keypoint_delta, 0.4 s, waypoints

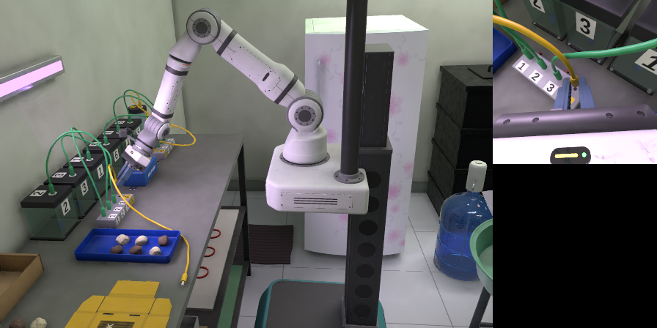R -457 636 1324, -60 70 -38, -55 -1 84, 11. Base. Camera 1518, -2 41 91, 100 5 0

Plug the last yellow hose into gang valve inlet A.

R500506500494500508506500490 B500500500
